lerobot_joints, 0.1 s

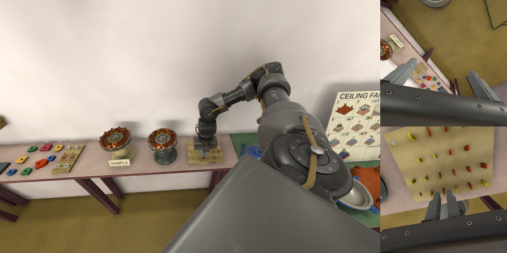R joints 90 66 -123 116 -60 -13 -2, 375 -442 56, 0 0 -100, -67 -74 0, 14. L joints 139 10 -138 67 -81 57 130, 583 246 498, 0 0 -100, 0 100 0, 110. Torso joints 790. Base. Head -46 43. Camera 108 -60 692, 51 -53 -68, -72 -69 0
{"right_j1.pos": 90.3, "right_j2.pos": 66.4, "right_j3.pos": -122.8, "right_j4.pos": 115.9, "right_j5.pos": -60.1, "right_j6.pos": -13.5, "right_j7.pos": -1.9, "right_grip.pos": 13, "left_j1.pos": 138.7, "left_j2.pos": 10.4, "left_j3.pos": -138.0, "left_j4.pos": 67.4, "left_j5.pos": -81.1, "left_j6.pos": 56.7, "left_j7.pos": 130.1, "left_grip.pos": 100, "t1.pos": 790.4, "forward.pos": 0.0, "left.pos": 0.0, "turn_left.pos": 0.0, "pan.pos": -46.1, "tilt.pos": 43.1}

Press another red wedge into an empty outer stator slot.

{"right_j1.pos": 88.0, "right_j2.pos": 65.8, "right_j3.pos": -122.3, "right_j4.pos": 114.5, "right_j5.pos": -58.9, "right_j6.pos": -14.3, "right_j7.pos": -2.8, "right_grip.pos": 13, "left_j1.pos": 138.7, "left_j2.pos": 10.6, "left_j3.pos": -137.8, "left_j4.pos": 67.7, "left_j5.pos": -81.0, "left_j6.pos": 56.4, "left_j7.pos": 130.4, "left_grip.pos": 100, "t1.pos": 791.4, "forward.pos": -0.4, "left.pos": 0.0, "turn_left.pos": 0.0, "pan.pos": -46.0, "tilt.pos": 43.1}
